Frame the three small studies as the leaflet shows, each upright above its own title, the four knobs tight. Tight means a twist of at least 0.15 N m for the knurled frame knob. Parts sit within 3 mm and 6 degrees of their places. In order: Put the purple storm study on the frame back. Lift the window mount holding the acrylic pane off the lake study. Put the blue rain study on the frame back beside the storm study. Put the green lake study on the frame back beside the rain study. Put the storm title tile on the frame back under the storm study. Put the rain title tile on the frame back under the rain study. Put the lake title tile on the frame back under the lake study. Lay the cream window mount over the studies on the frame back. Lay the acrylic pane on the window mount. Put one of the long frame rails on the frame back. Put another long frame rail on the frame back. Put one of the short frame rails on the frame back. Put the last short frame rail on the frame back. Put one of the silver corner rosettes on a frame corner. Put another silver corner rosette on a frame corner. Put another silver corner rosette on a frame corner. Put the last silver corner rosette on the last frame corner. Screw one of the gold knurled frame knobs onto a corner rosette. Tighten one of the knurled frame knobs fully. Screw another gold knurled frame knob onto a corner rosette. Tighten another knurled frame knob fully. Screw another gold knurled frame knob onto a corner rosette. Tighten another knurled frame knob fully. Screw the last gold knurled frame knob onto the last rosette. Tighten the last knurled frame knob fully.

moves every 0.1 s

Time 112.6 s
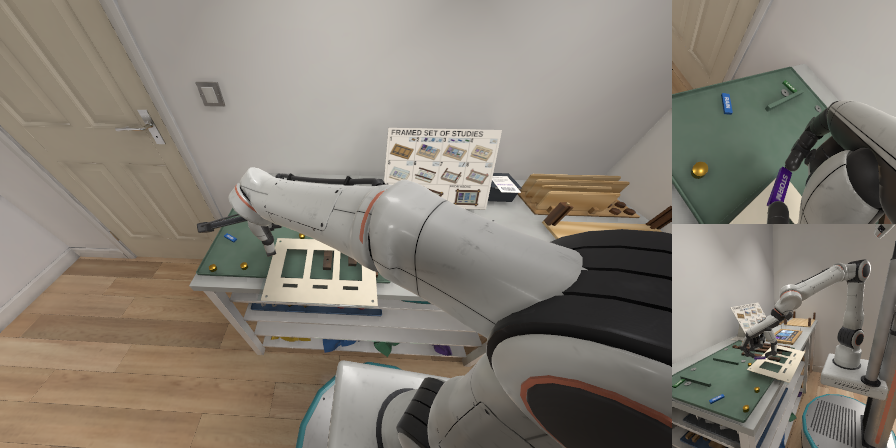C544 R449625363499600500467500595025t524535655i524599657m509564589r486561579l469559572e535532264

R555498500500487500500
R549499500499488500500
R544499499499489499500
R544500499499489499500
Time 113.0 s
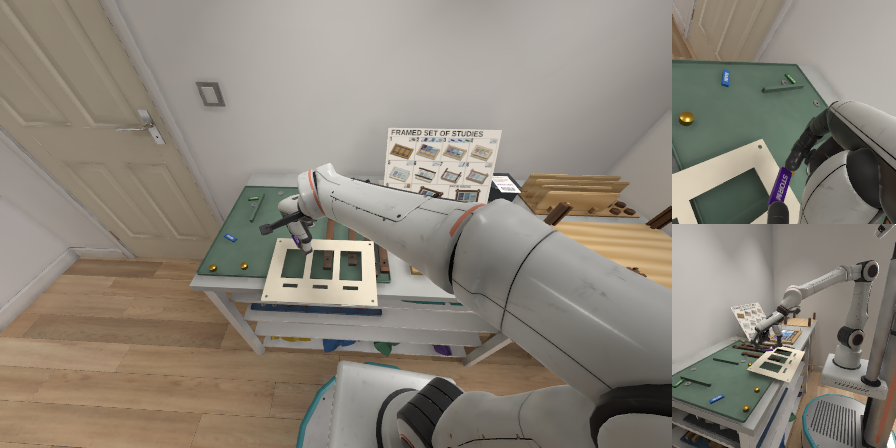C544 R472625363499600500448499586025t524535655i524599657m509564589r486561579l469559572e544532253

R545499500499488499500
R545500500499488500500
R546500499499488500500
R547500499499488499500
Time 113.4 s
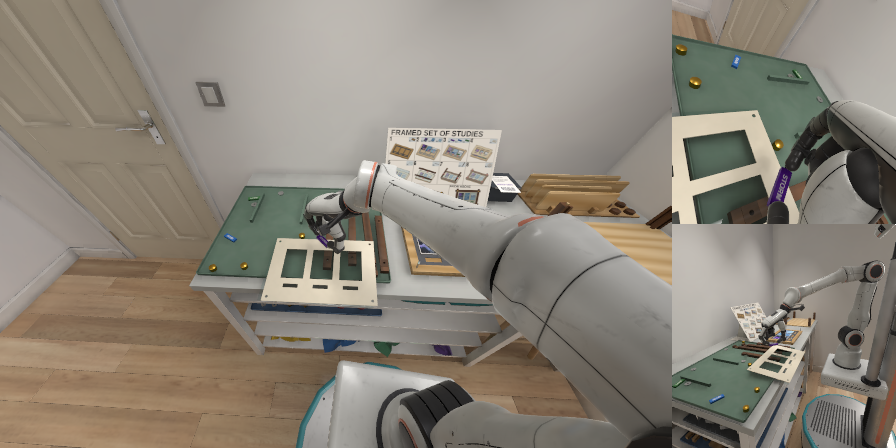C544 R492625362498600500434499575025t524535655i524599657m509564589r486561579l469559572e544533246

R548499500499487499500
R553500500499486499500
R558501500499485499500
R561501499498484499500
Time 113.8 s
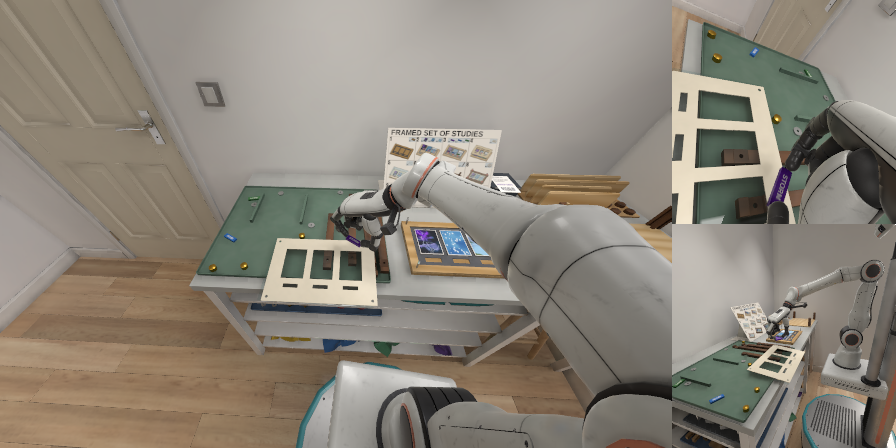C544 R515625362498600501419498559025t524535655i524599657m509564589r486561579l469559572e540533247

R563501500498483499500
R564501500497483499500
R564501499497483499500
R565501499497483499500
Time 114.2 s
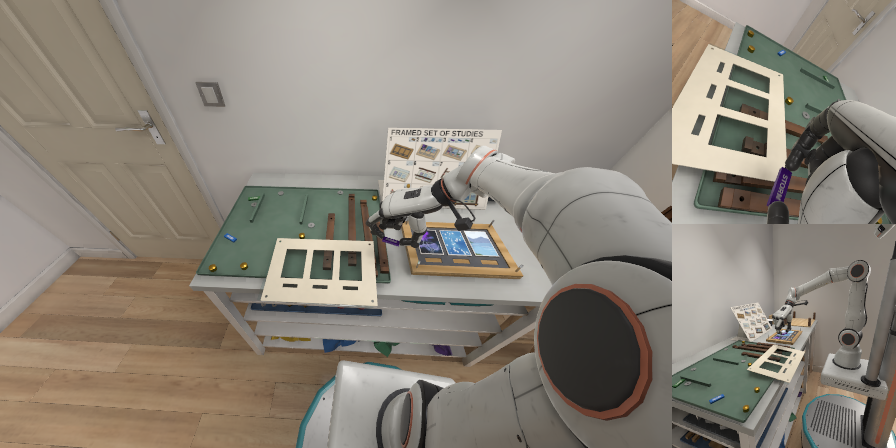C544 R542625362497600501407497537025t524535655i524599657m509564589r486561579l469559572e541532260

R564501499497483498500
R563502500497483498500
R559504500497484498500
R551509499497487498500
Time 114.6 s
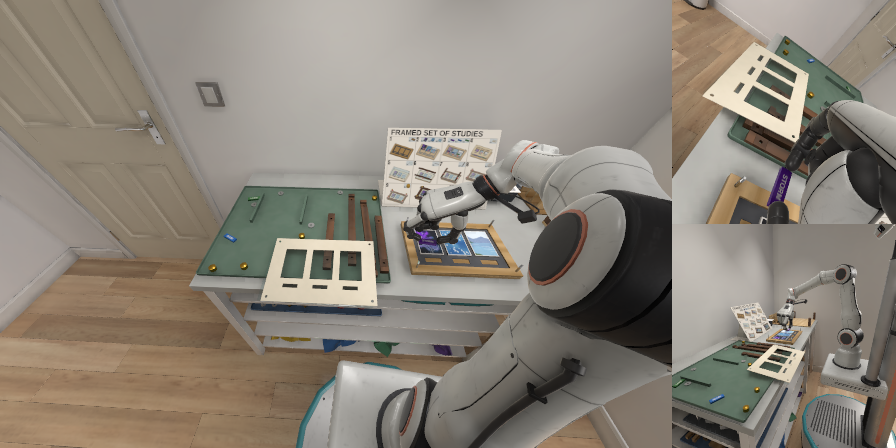C544 R568625362498600501401498514025t524535655i524599657m509564589r486561579l469559572e550534276

R538514499497490498500
R522521499497493498500
R510526499
R504527499
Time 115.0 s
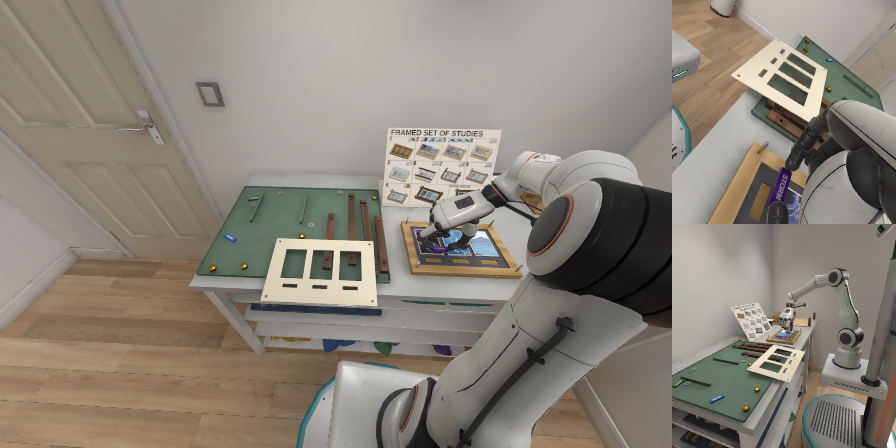C544 R576633362498600499400498506025t524535655i524599657m509564589r486561579l469559572e557538285

R501523499
R499515499
R499509499
hold
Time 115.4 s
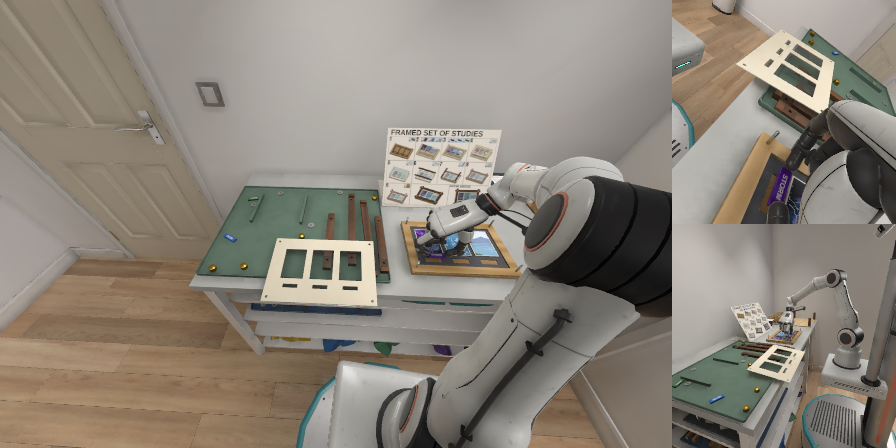C544 R576641362499600497400499506025t524535655i524599657m509564589r486561579l469559572e559539287

hold
hold
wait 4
R499500498
hold
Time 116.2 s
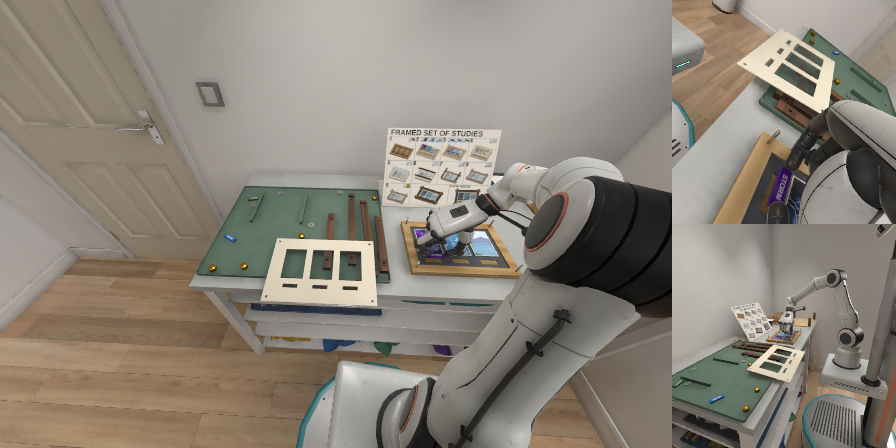C544 R576641362499600498400499506025t524535655i524599657m509564589r486561579l469559572e559539287

R500499499
hold
hold
R500502500
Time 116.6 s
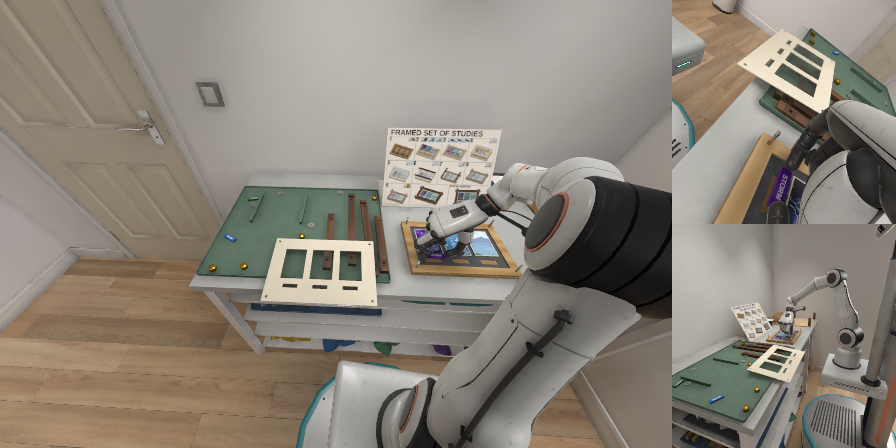C544 R576641362499600498400499506025t524535655i524599657m509564589r486561579l469559572e559539287

R500506500500499501500
R501510500
R501511500499500500500
R500509500
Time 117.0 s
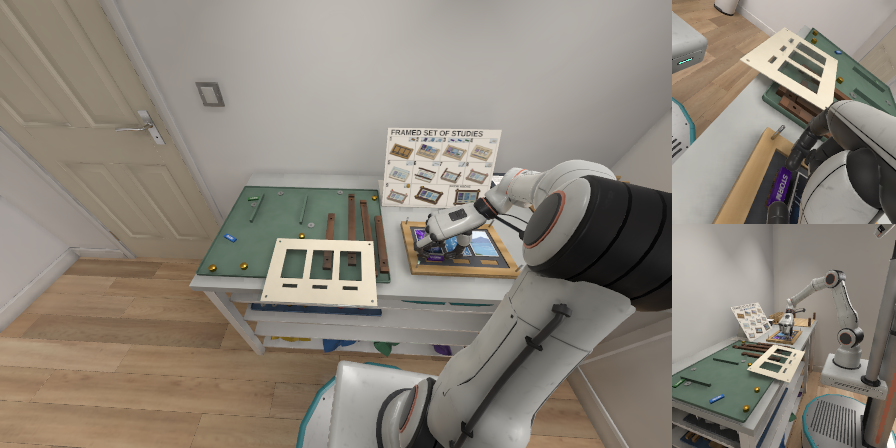C544 R577645362499600497400499505025t524535655i524599657m509564589r486561579l469559572e560540289

R500505500
hold
hold
R500500499
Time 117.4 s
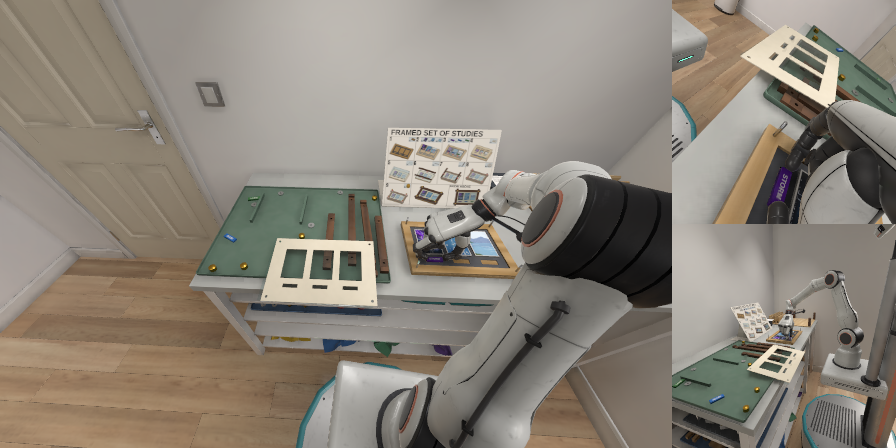C544 R577647362499600497400499506025t523535655i524600657m509564589r486561579l469559572e560540290

hold
Ri501494498
Rt500502499i500497499
Rt500499500i500501500
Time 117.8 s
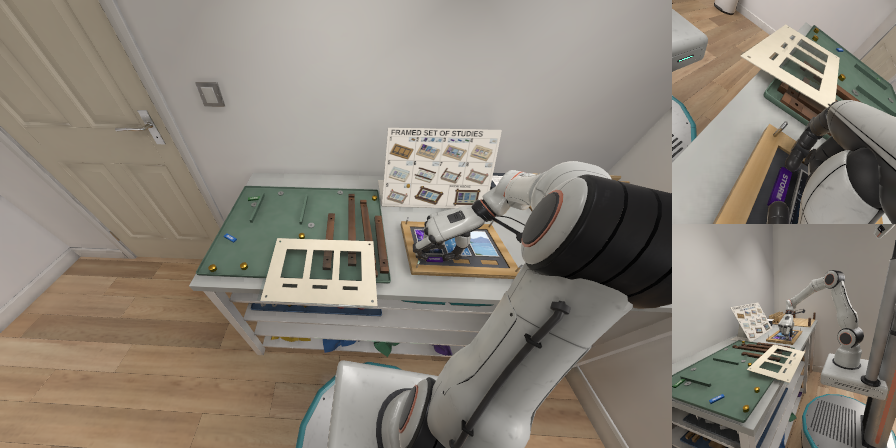C544 R577647362499600497400499506025t523535655i524600657m509564589r486561579l469559572e560540290

hold
Rt500498500i500502500
Rt500497500i500501500m500499503r500499502l500499502
Rm500498509r500498506l500498505
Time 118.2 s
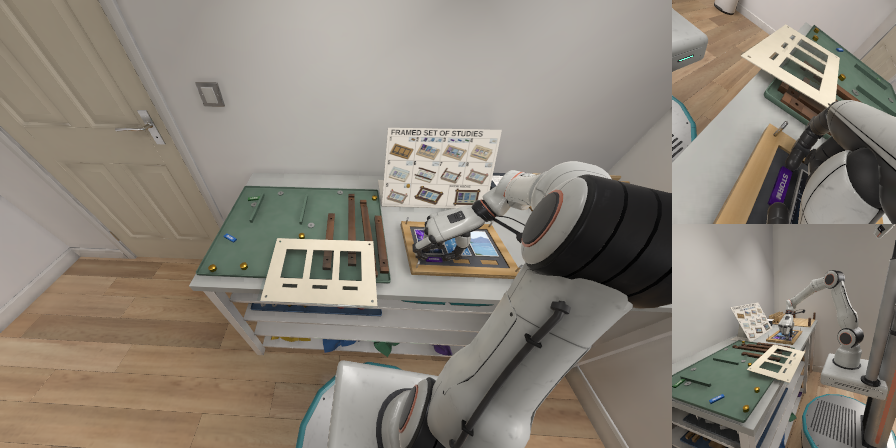C544 R577647362499600497400499506028t523534655i523601657m509564590r486560580l469559572e560540290

R500498500m500497511r500498505
R500496500m500499510r500498509l501498507
R500493499m500500507l501500505
R500491499r500499506l500501504
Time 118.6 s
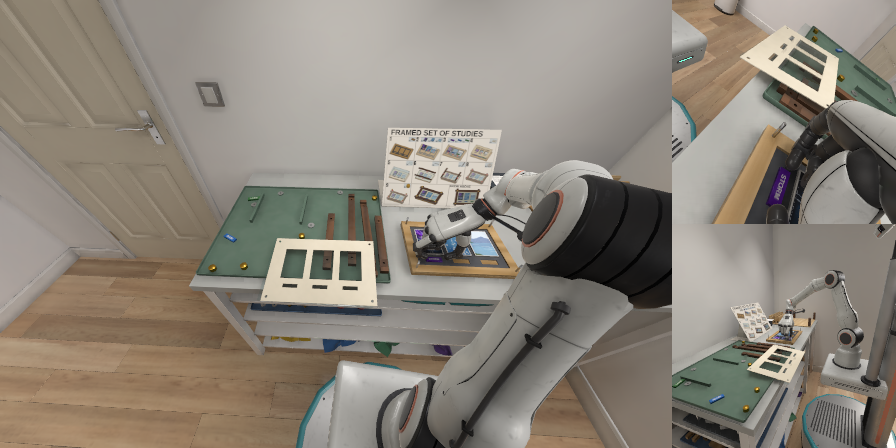C544 R577645362499600497400499506028t523532655i524601657m509562603r486557590l469556580e560540289

R500493499m500500503r500500503l500500502
Rr500500503l500499502
hold
Rl501499501
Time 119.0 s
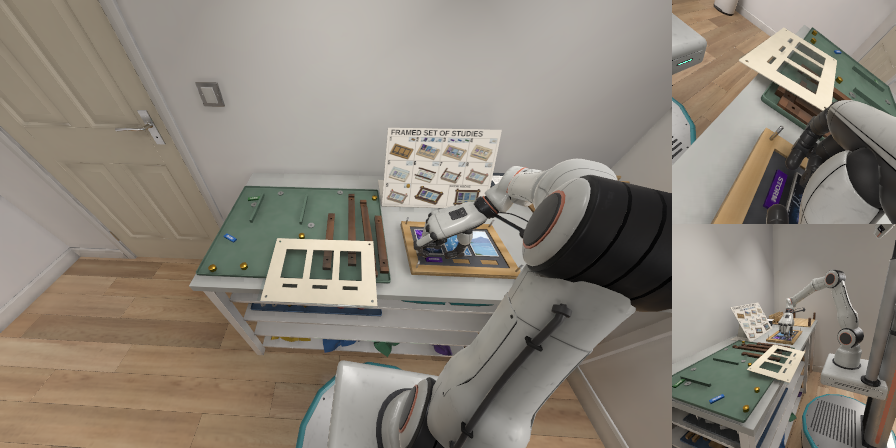C544 R577644362499600497400499506028t523532655i524601657m509562605r486557593l469556583e560540289

Rl501499501
R500496500
R500491500t500503500
R499482499t501507500i501494500
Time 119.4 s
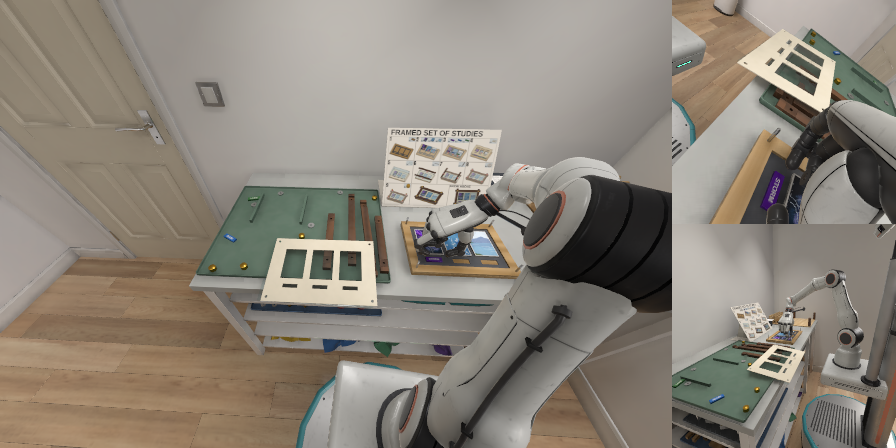C544 R577641362499600497400499506026t524534655i524601657m509562605r486557594l470555584e559539288

R499473499i501489500
R495468500500501500500t500505500i500494500
R489467501500504500500i500495500
R475474503500509500500
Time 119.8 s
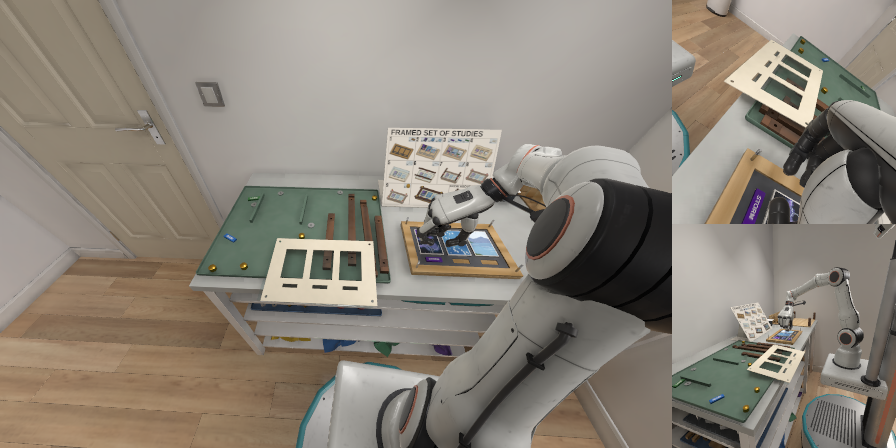C544 R573628363499600498401499510015t524540655i524592657m509562605r486557594l470555584e556537284

R461483505500513500500t500502500
R449491507500517500500t500502500
R442496508501519500500t501500500i500499499
R438499508501521500500t501500499i501496498m500500499r500500499
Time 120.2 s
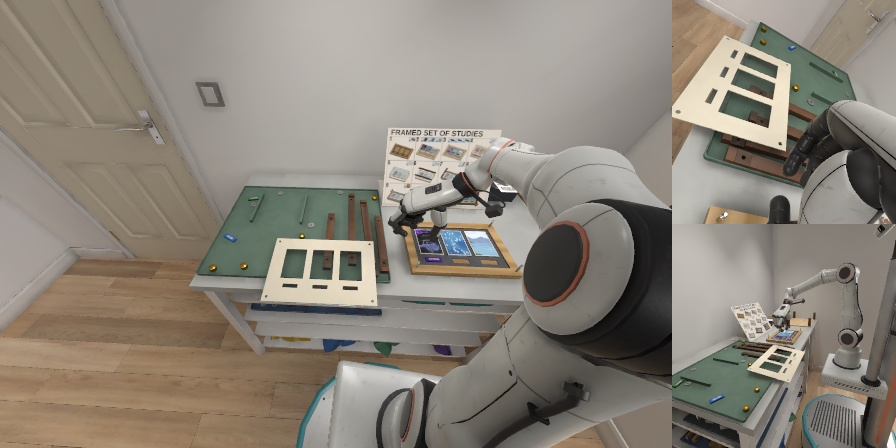C544 R554625366499600496405500531013t524542655i524591657m509562605r486557594l470555584e547533273

R438499507502521500500t500502500i500499500m500501500r499500500
R437499507503522501500t500502500i500498500m500500499r500500499
R437499508503522501500i500501500m500500501r500500501
R440499508503520501500r501500500
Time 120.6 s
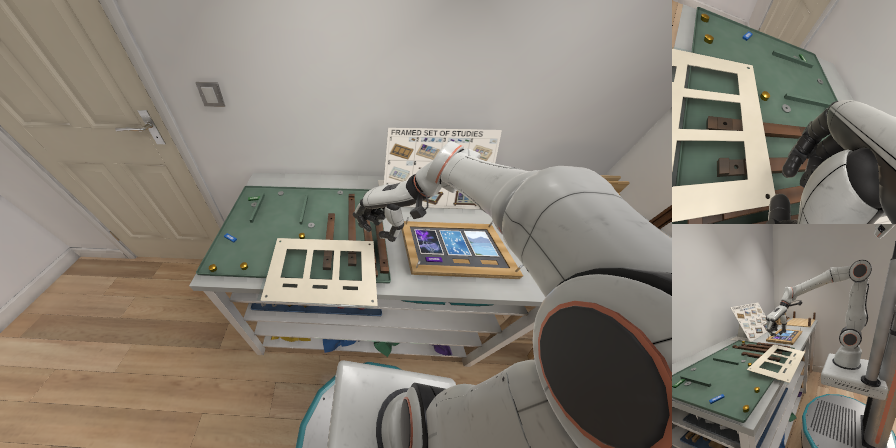C544 R524625370499600496422502563011t525543654i525590656m509562605r486557594l470555584e541532260

R444499507503519501500i500501500r500500501
R447499506503518501500r499500500
R452499506503516500500
R456499505503515500500
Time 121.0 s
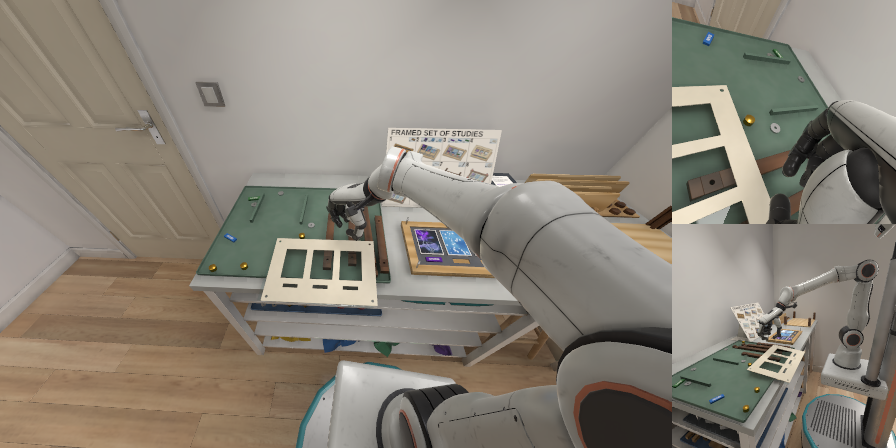C544 R503625373500600498441502581011t525543654i525590656m509562605r485557594l470555584e541532254

R458499505502514501500
R460499505502513501500r501500500
R461500505502513501500
R462499505502512501500
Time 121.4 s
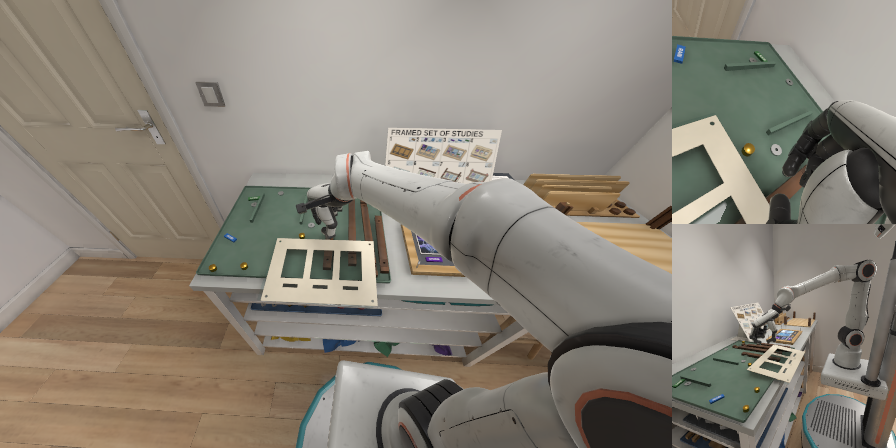C544 R485625376499600499459501591011t525543654i525590656m509562605r486557594l470555584e541532256

R461499505502512501500
R461499505501513500500
R459500505501513500500
R454500506501515500500
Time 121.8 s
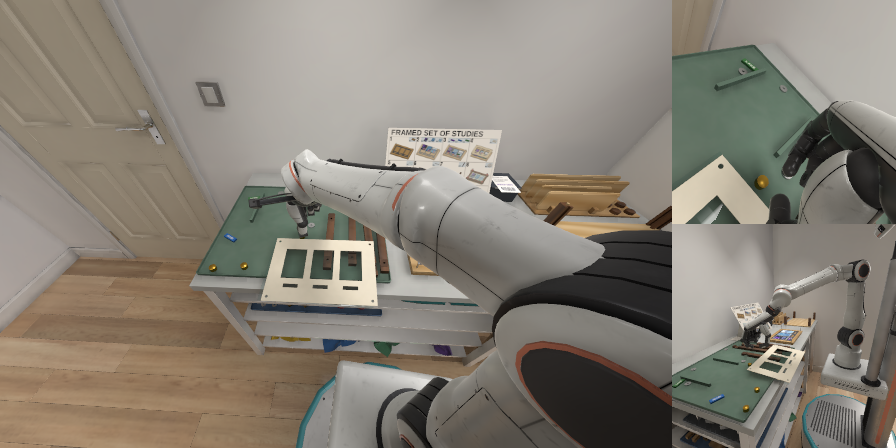C544 R470625378499600499475501597011t525543654i525590656m509562605r486557594l470555584e537532264

R448500507501518500500
R442499508501520500500
R439500508501520500500
R440500508501520500500
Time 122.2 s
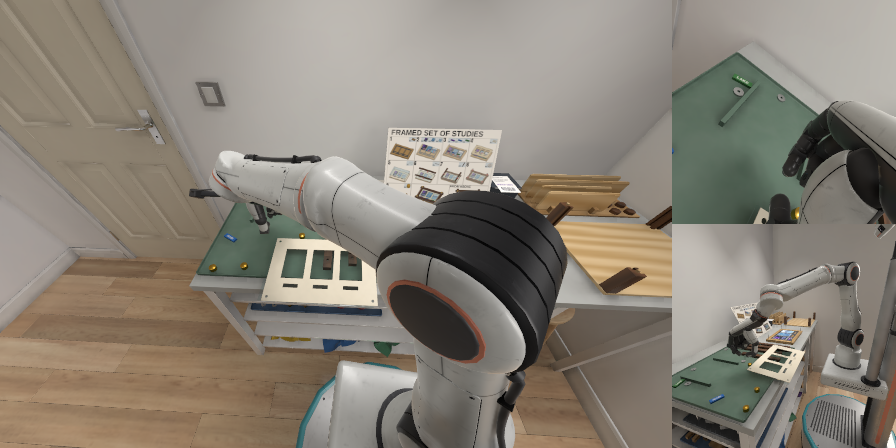C544 R443625382499600500507500600011t525543654i525590656m509562605r486557594l470555584e521536278

R442500508501520500500
R447500507500518500500
R453501506500515500500
R459501506500514500500
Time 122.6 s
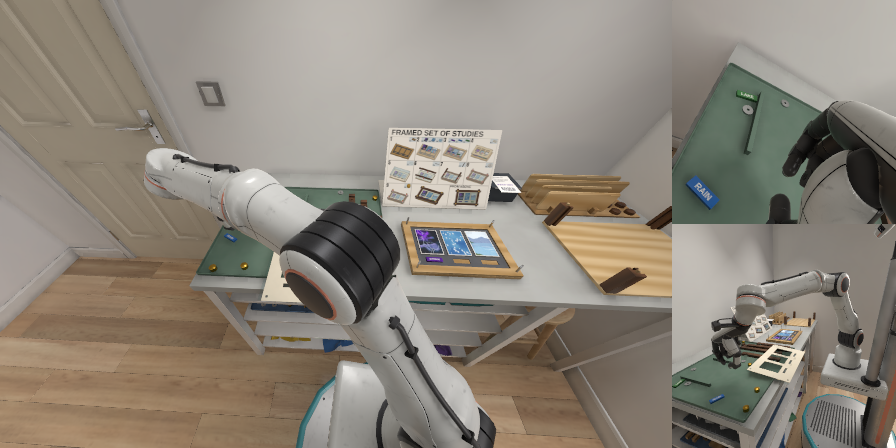C544 R421625385500600500534500594011t525543654i525590656m509562605r486557594l470555584e499549290

R462504505500513500500
R466509504500511500500
R473514503500509501500
R483518502500506501500
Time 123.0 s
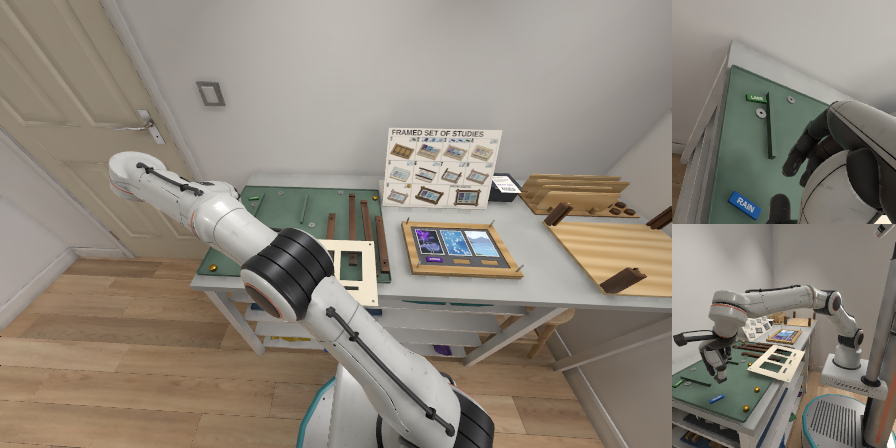C544 R407629387500600501549499587011t525543654i525590656m509562605r486557594l470555584e482567297

R492518501
R498514501
R501509500
hold
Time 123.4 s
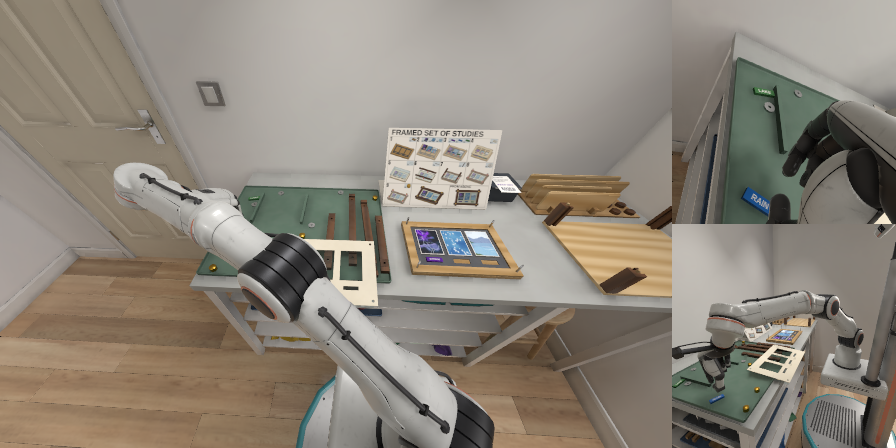C544 R405635387500600500550500587011t525543654i525590656m509562605r486557594l470555584e479571299

hold
hold
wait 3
R502499499
hold
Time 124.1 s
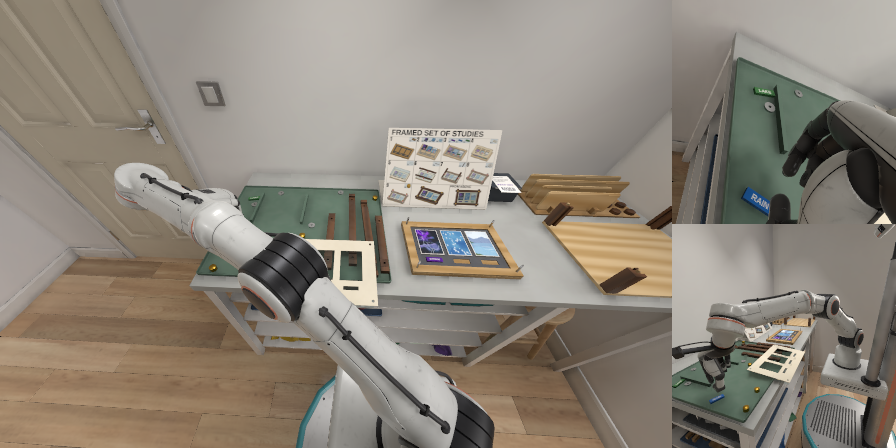C544 R405635387500600500549500587011t525543654i525590656m509562605r486557594l470555584e480570299

hold
hold
R501493499t499495500i499505500
R502486499500501500500t499489500i499510500
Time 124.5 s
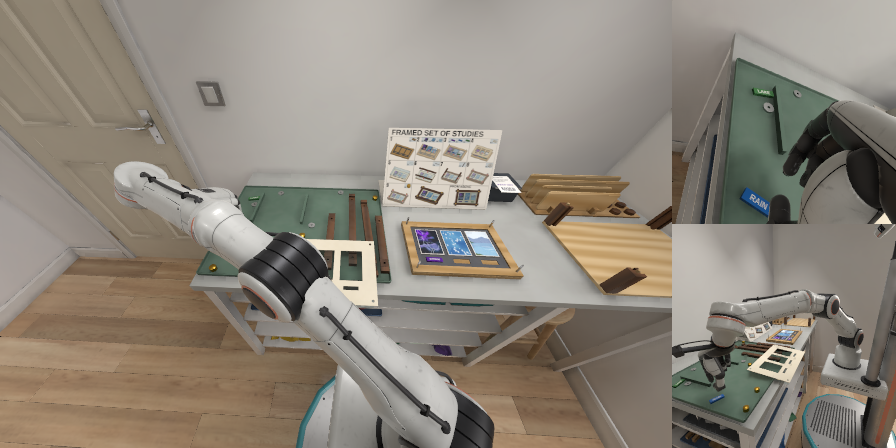C544 R406633387500600500550500587015t524541654i524593656m509562605r486557594l470555584e480570298

R509480499500506500500t499490501i499509500
R519478498500512500500t499494500i499505500
R535482497500520500500
R549487496500529500500
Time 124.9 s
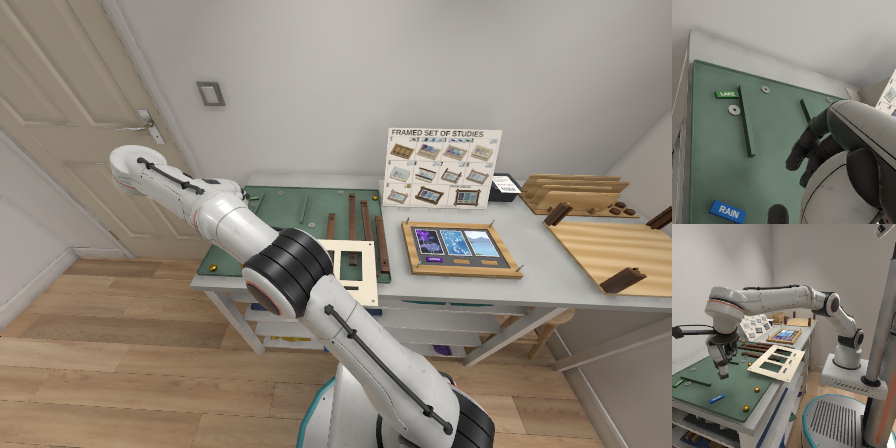C544 R416625387499600501568500573027t523532654i523600656m509562605r486557594l470555584e482568299

R559494495499536499500
R564498495499539499500
R567500494499541498500
R568499494498541498500
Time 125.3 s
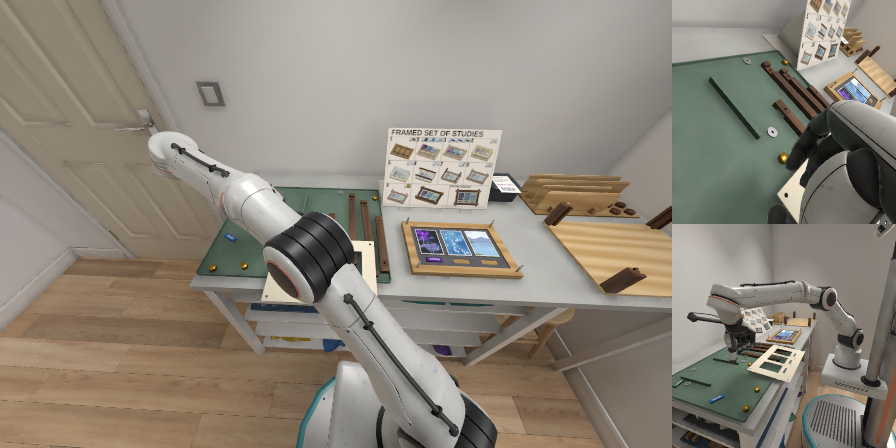C544 R439624385498600502595501531027t523532654i523600656m509562605r486557594l470555584e489563302

R568501494498541498500
R568501494498541498500
R562501493498538498500
R556500494498533498500
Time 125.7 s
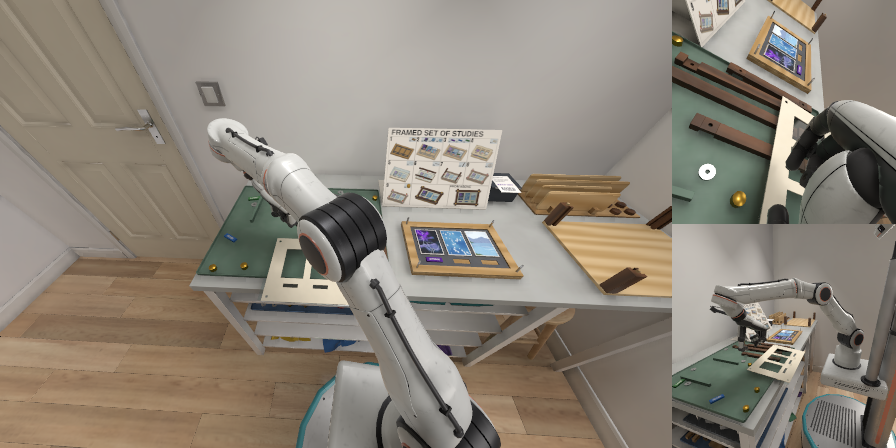C544 R469624382498600501594502466027t523532654i523600656m509562605r486557594l470555584e500559307

R542501495498525498500
R527501496498516498500
R514501496499508498500
hold
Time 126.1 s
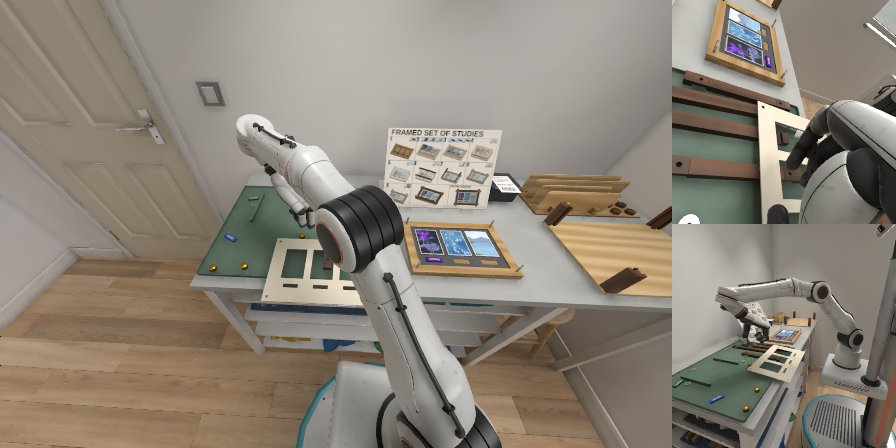C544 R478624382499600501585501448027t523532654i523600656m509562606r486557594l470555584e506557309

hold
R501500499
hold
hold
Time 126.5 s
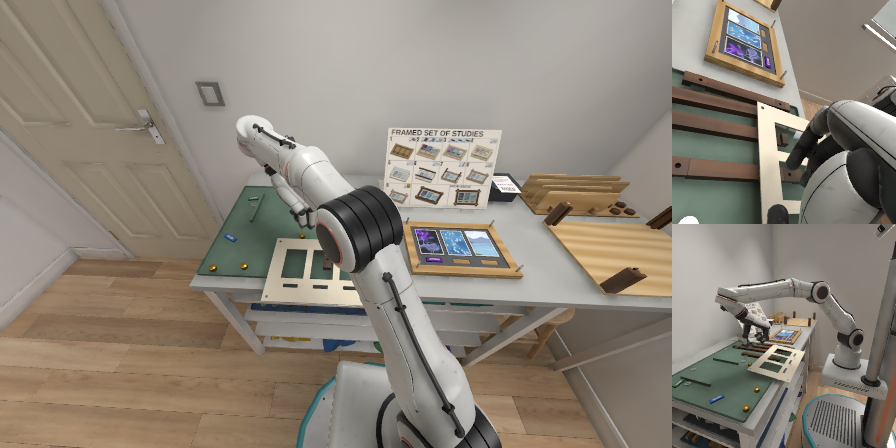C544 R479625381500600500585500448027t523532654i523600656m509562606r486557594l470555584e505557309

B500503500
B499511500
B498522500
B497534499
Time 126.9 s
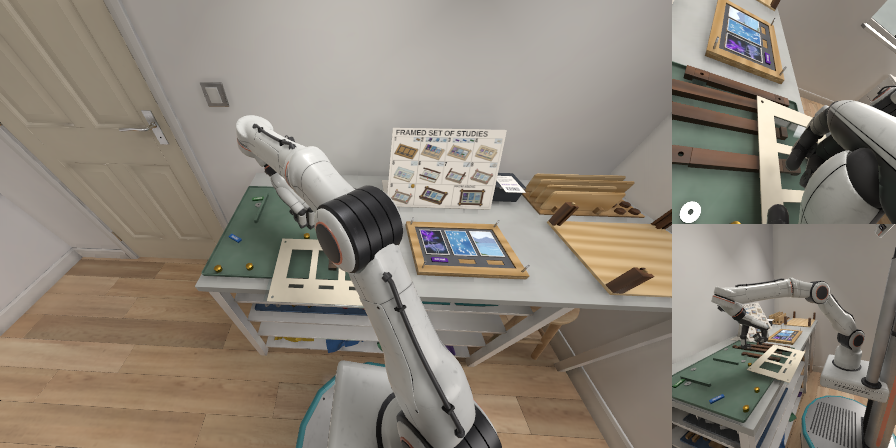C544 R478625382500600500585500448027t523532654i523600656m509562606r486557594l470555584e507557309

B497544499
B496553499
B496559499
B495563499
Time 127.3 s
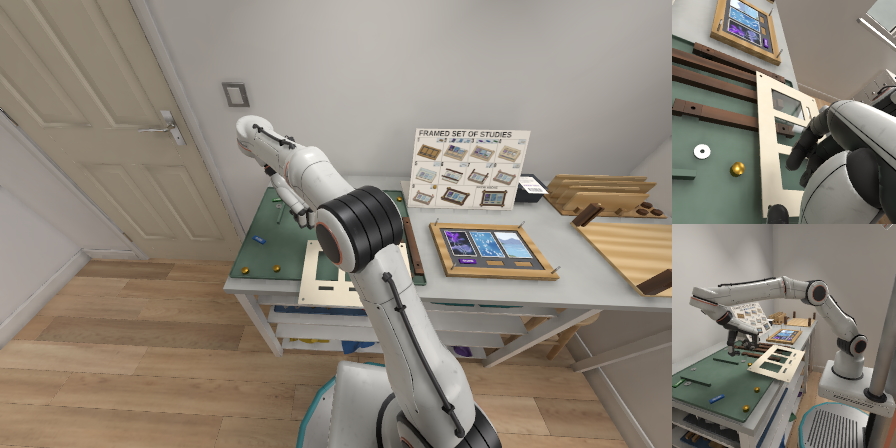C544 R479625381500600500585500448027t523532654i523600656m509562606r486557594l470555584e509557309

B495565499
B495565499
B495562499
B495557499
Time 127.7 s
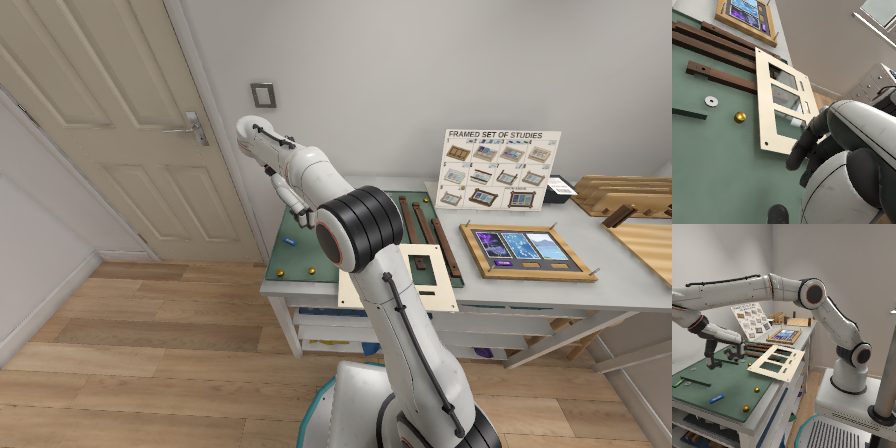C544 R479625381500600500585500448027t523532654i523600656m509562606r486557594l470555584e509557309

B496551499
B497542500
B498531500
B499520500
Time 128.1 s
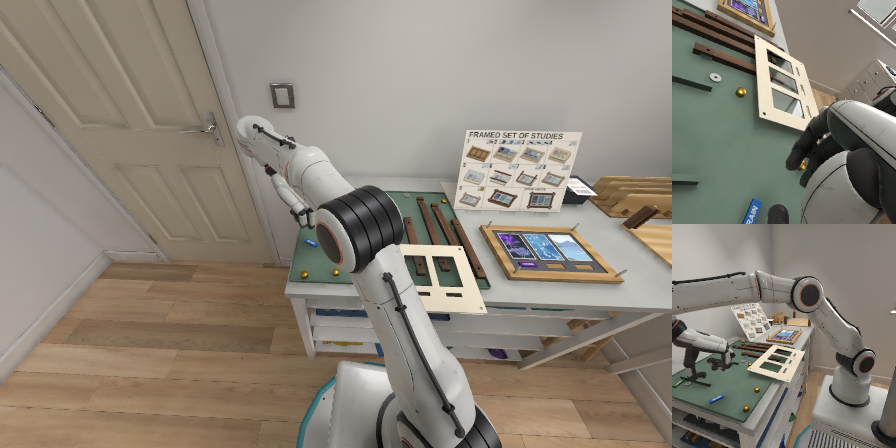C544 R479625381501600500585500448027t523532654i523600656m509562606r486557594l470555584e507557309

B499509500
hold
hold
hold
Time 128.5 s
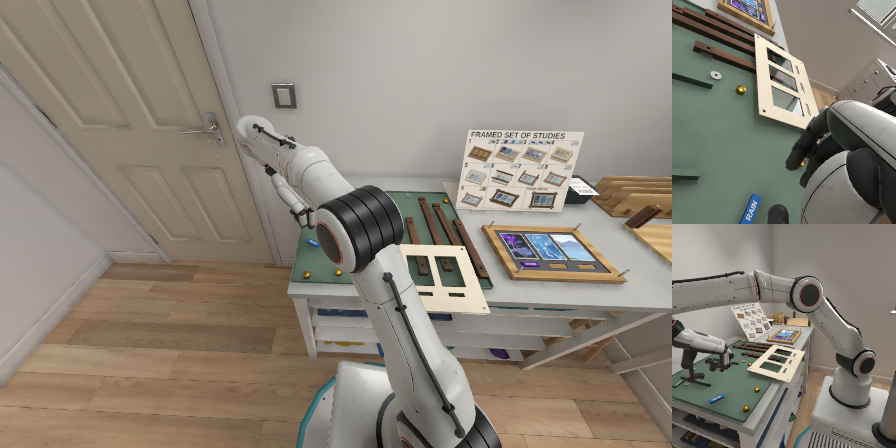C544 R479625381500600500585500448027t523532654i523600656m509562606r486557594l470555584e505557309

hold
hold
R500499498
R500502497
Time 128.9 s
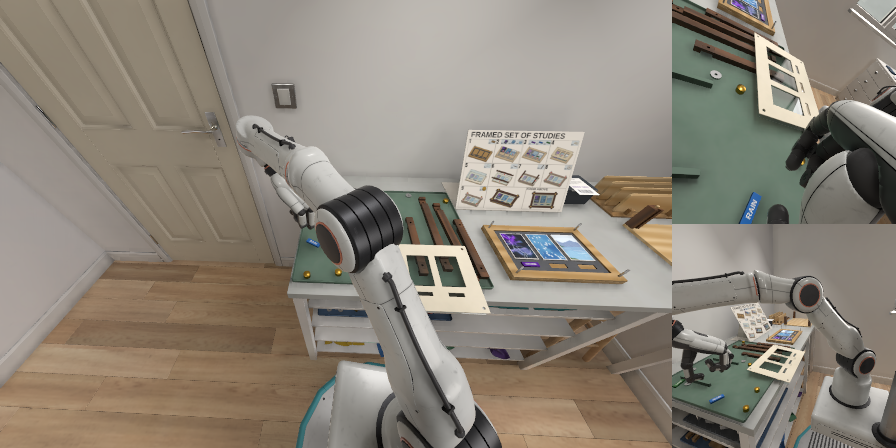C544 R479625381500600500585500448027t523532654i523600656m509562606r486557594l470555584e505557309

R500506496500499500500
R500515497
R500521498
R501520499
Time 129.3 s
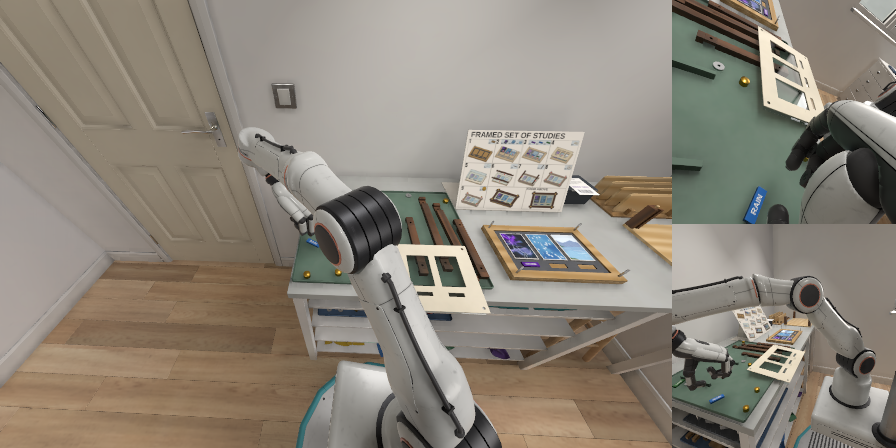C544 R478632381501600500586499449027t523532654i523600656m509562606r486557594l470555584e505557309

R501513499
R501506499
hold
hold
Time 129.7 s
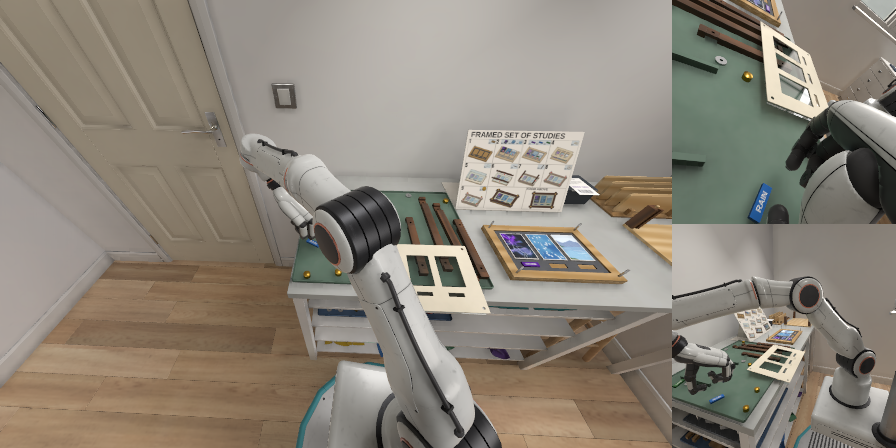C544 R478635381500600500586500449027t523532654i523600656m509562606r486557594l470555584e505558310

hold
R501503499
R501508499
R501516500
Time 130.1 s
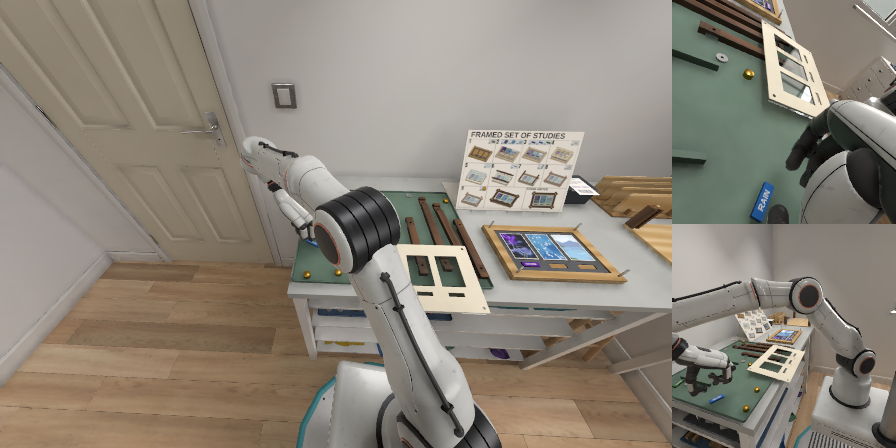C544 R478638381500600500586500449027t523532654i523600656m509562606r486557594l470555584e505558310

R501521500
R501522500
R500519499501499501500
R500514499
